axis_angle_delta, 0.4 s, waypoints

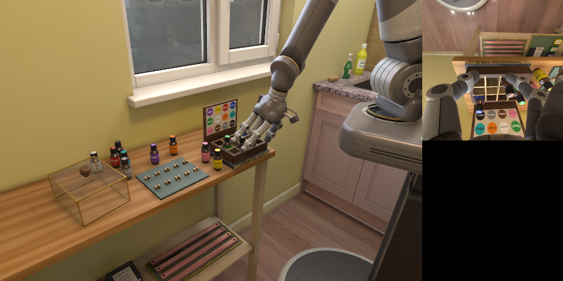R 424 85 89, 23 1 -97, 30 95 8, 53, tips 0 -39 175, 30 125 157, 0 37 178, -30 115 165. Base. Camera 64 930 543, 51 -73 -45, -83 -56 -1

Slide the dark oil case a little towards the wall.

position: -0.2 -0.3 -4.1; rotation: -0.01 0.00 1.00 1.0; thumb: 0.0 0.0 0.0; index: 0.0 0.0 0.0; middle: 0.0 0.0 0.0; ring: 0.0 0.6 -0.5
